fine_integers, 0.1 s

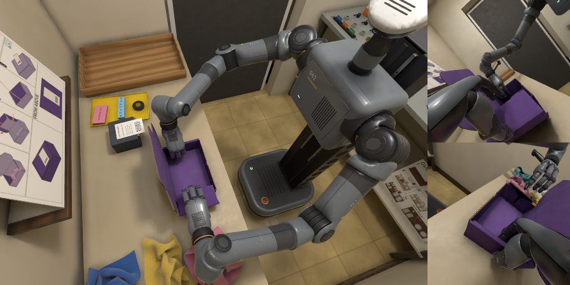R 604 -97 36, 0 -18 -98, 0 98 -18, 4, tips 16 39 122, 25 60 124, 6 61 123, -14 61 121. L 591 160 110, 1 -52 -85, -1 85 -52, 69, tips 17 -4 124, 27 -90 125, 6 -89 125, -16 -89 121. Base. Camera 617 345 857, -17 -46 -87, -96 29 4
60442,-9718,3570,-6,-31247,2795,434,1616,3937,12242,2464,5955,12421,560,6087,12331,-1380,6064,12077,59083,15987,10967,-240,30194,-8527,6946,1660,-359,12364,2748,-8969,12492,560,-8942,12469,-1634,-8867,12056,0,0,0

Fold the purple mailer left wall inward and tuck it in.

60456,-9720,3549,-9,-31257,2829,0,2017,6605,10944,2364,4338,11794,560,5476,12069,-1379,5612,11946,59256,14604,8927,-501,30257,-8096,6349,1660,-459,12364,2748,-8969,12392,560,-8841,12469,-1660,-8759,12058,-1,1,-2
